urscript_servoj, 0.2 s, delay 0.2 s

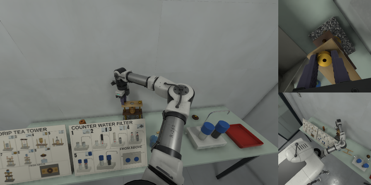R joints 32 107 -93 88 -72 88 -17, 783 128 250, 0 0 -100, 95 -31 0, 25. Torso joints 671. Base. Camera 258 2 700, 82 2 -57, 2 -100 0
servoj([0.5508, 1.8733, -1.6237, 1.5323, -1.2621, 1.5299, -0.2885])
rq_move(198)
set_torso([0.671])
set_base([0.000, 0.000, 0.0000])

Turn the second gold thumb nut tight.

servoj([0.5518, 1.9034, -1.6534, 1.5379, -1.2358, 1.5079, 0.0720])
rq_move(163)
set_base([0.000, 0.000, -0.0001])
